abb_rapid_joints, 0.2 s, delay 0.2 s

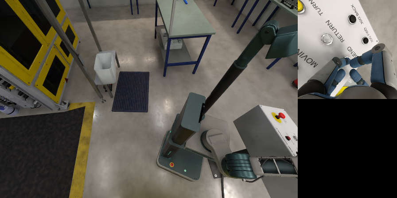R joints 57 -76 48 38 53 87 20, 645 -46 196, 11 -1 -99, 59 -80 7, 1, tips 0 1 157, 21 0 125, 0 21 125, -21 0 124. Torso joints 591. Base. Camera -263 -352 985, -21 48 -85, 93 38 -1
MoveAbsJ [57.0,-75.7,47.9,38.1,52.6,87.0,19.5], vmax, fine, tool0;
g_MoveTo 1.1;
Set_thumb [0.0,0.8,156.9];
Set_index [20.5,0.0,124.7];
Set_middle [0.0,20.9,124.8];
Set_ring [-20.6,0.0,124.4];
Set_torso [591.4];
Set_base [0.0,0.0,0.0];

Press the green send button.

MoveAbsJ [57.9,-76.6,48.8,37.3,52.8,87.1,19.4], vmax, fine, tool0;
g_MoveTo 2.2;
Set_thumb [0.0,-0.1,157.4];
Set_index [20.7,0.0,124.8];
Set_middle [0.0,21.5,124.6];
Set_ring [-21.3,0.0,124.9];
Set_base [0.1,0.0,0.0];
